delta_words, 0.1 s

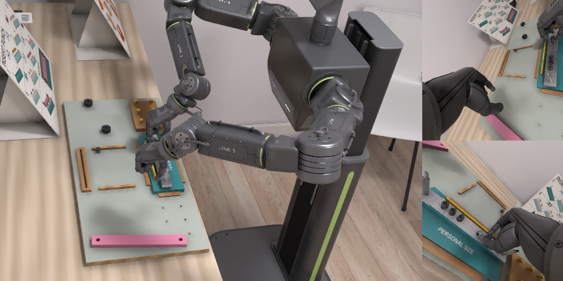R -5 1139 1399, 0 100 0, -97 0 -26, 3, tips 13 27 104, 14 48 105, 5 37 59, -8 34 53, -18 34 48. L -12 1035 1144, -1 100 0, 91 1 -42, 18, tips 12 -18 104, 13 -60 106, 6 -37 62, -9 -34 55, -18 -33 50. Base. Camera 1208, 8 62 78, 99 -14 0

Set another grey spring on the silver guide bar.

R left 2 down 1 near 1 close 3t500502499i500498499m500500501r500500501l500500500 L right 0 open 1t500500500i500500500m500500500l501500500
